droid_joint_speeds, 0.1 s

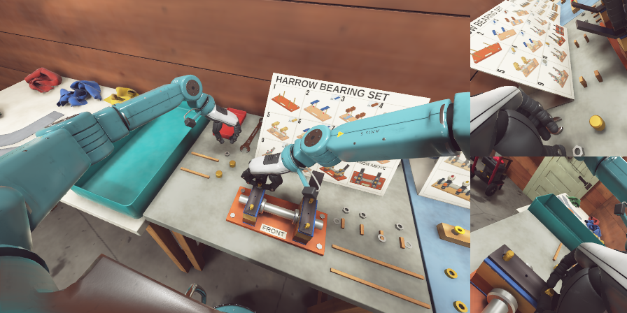R joints 108 -1 -139 82 -2 17 101, 442 78 79, 0 5 -100, -1 100 5, 5, tips 18 32 106, 18 60 108, 6 45 65. L joints 64 38 -60 65 89 -60 -45, 586 236 77, 0 0 -100, -52 85 1, 18, tips 15 -30 124, 21 -63 126, 4 -63 126. Torso joints 351. Base. Camera 126 28 564, 61 24 -75, 36 -93 0

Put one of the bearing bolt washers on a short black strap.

[0.04, 0.00, 0.00, 0.03, 0.01, 0.00, 0.01, 0.98, -0.009, -0.010, 0.008, -0.007, 0.015, 0.010, 0.000, 0.000, 0.000, 0.00, 0.00, 0.00, 0.00, 0.00, 0.00, 0.00, 0.81, 0.000, 0.000, 0.000, 0.000, 0.000, 0.000, 0.000, 0.000, 0.000, 0.000, 0.000, 0.000, 0.00]
